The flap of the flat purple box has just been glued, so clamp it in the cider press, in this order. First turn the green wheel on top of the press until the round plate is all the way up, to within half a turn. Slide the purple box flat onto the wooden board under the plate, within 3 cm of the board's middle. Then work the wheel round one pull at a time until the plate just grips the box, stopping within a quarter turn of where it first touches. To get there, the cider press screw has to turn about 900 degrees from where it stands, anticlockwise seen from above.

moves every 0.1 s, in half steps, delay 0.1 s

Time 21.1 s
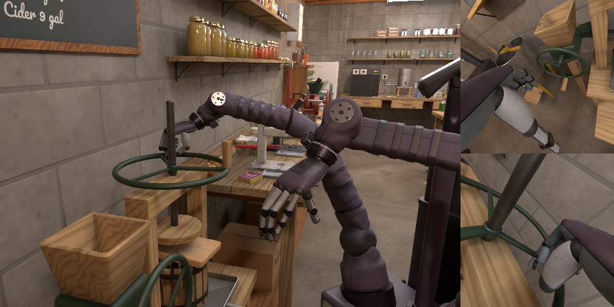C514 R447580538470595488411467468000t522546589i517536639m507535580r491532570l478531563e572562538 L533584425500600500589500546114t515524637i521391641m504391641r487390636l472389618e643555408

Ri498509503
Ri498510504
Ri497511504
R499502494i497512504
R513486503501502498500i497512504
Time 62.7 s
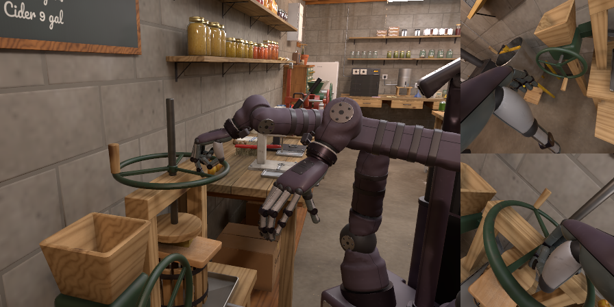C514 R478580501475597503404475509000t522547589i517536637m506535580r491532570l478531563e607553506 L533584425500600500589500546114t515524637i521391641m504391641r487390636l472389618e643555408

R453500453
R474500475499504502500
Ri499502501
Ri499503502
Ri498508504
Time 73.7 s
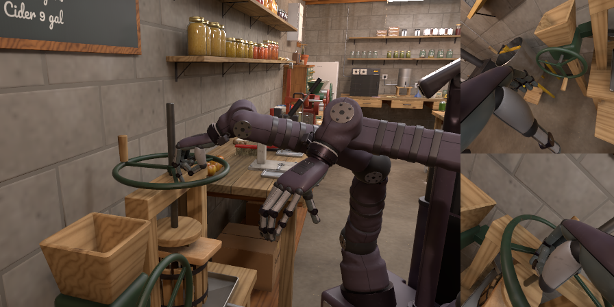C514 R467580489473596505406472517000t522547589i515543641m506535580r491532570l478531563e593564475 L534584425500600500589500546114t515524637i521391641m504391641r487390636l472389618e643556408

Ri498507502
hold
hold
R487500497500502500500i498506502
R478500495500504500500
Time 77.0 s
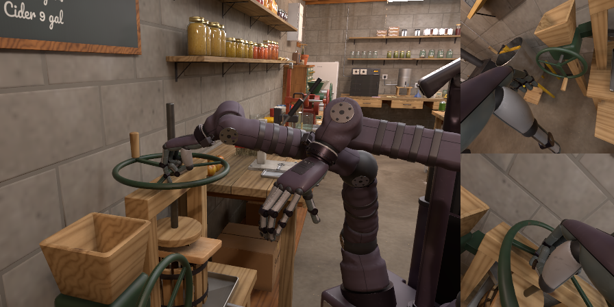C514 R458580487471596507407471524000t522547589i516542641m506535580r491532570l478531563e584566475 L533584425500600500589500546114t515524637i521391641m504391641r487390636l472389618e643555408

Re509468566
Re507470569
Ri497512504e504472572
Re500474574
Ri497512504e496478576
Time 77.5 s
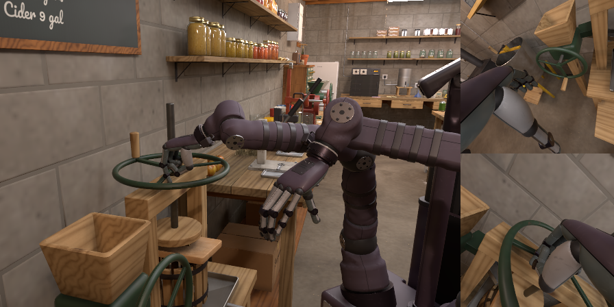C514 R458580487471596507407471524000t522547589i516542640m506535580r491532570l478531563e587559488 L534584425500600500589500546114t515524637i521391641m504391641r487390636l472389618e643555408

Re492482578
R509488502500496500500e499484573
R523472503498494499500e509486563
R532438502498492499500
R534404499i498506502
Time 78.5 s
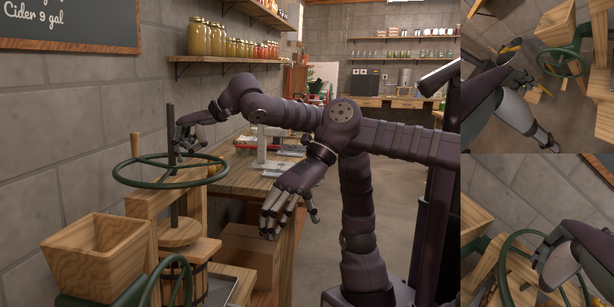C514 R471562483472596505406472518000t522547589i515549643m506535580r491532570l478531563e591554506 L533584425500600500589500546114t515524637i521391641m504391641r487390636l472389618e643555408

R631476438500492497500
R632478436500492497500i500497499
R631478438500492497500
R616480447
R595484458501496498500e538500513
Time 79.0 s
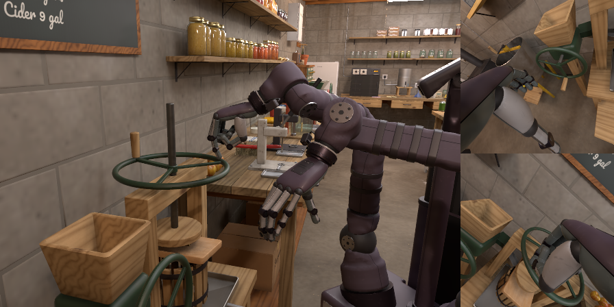C514 R497556469473596503405473513000t522547589i515543641m506535580r491532570l478531563e607552512 L533584425500600500589500546114t515524637i521391641m504391641r487390636l472389618e643555408

R562490473501496498500
hold
hold
hold
hold
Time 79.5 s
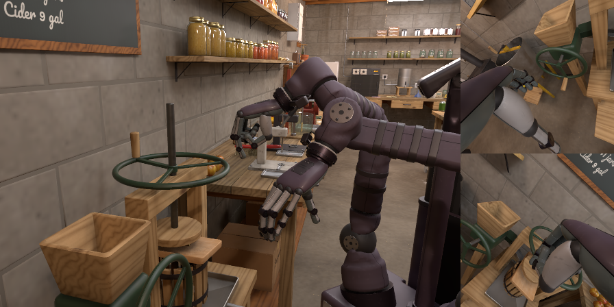C514 R509554464474596502404474511000t522547589i516543641m506535580r491532570l478531563e612552514 L533584425500600500589500546114t515524637i521391641m504391641r487390636l472389618e643555408

hold
Ri500501500
Rt499500512i499514503m500500507r500500502
Rt497483539i499535505m499508529r499499518l500497510
Rt495451549i502553502m498534552r497523552l497503539
Rt495437533i505545498m495569549r496562561l493538559
Rt497450509i506528496m498556528r497574541l491574543
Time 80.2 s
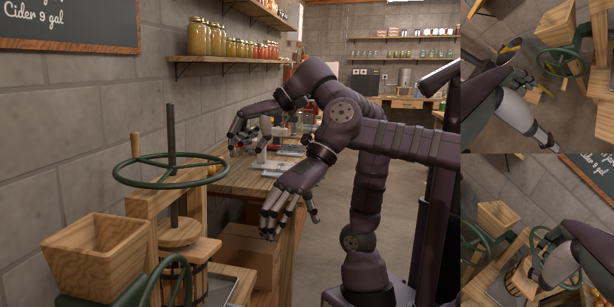C514 R509554463474597502404474510018t519529630i515578646m504544613r490533596l478527579e612552514 L533584425500600500589500546114t515524637i521391641m504391641r487390636l472389618e643555408

Rt498474497i504514497m502536506r499553511l495569514
Rt499490497i502507498m502514499r500522499l502538495
Rr500507499l503514494
Rl503507497
Rl501504498
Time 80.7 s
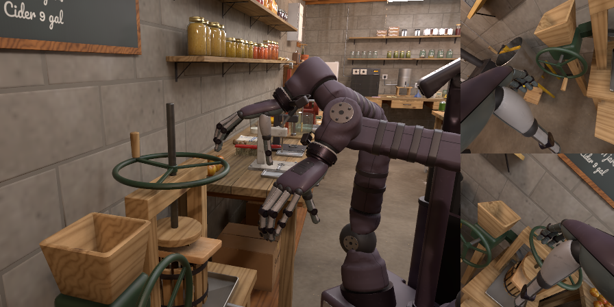C514 R509554463474597502404474510114t515476638i521609641m504608640r487609636l471607620e612552514 L533584425500600500589500546114t515524637i521391641m504391641r487390636l472389618e643555408

hold
hold
hold
hold
hold
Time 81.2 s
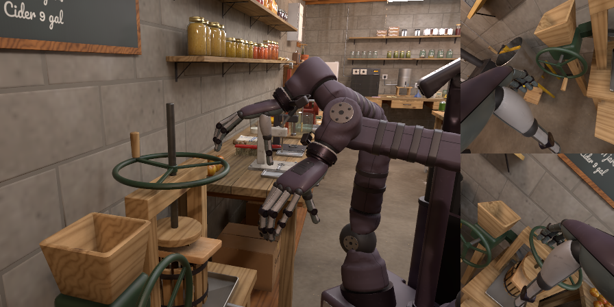C514 R509554463474597502404474510114t515476637i521609641m504609640r487610636l472611618e612552514 L533584425500600500589500546114t515524637i521391641m504391641r487390636l472389618e643555408

hold
hold
hold
hold
hold
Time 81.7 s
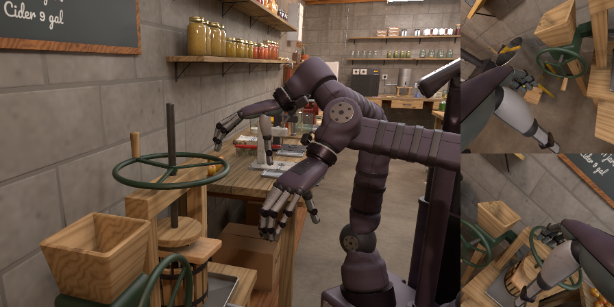C514 R509554463474597502404474510114t515476637i521609641m504609640r487610636l472611618e612552514 L533584425500600500589500546114t515524637i521391641m504391641r487390636l472389618e643555408

done
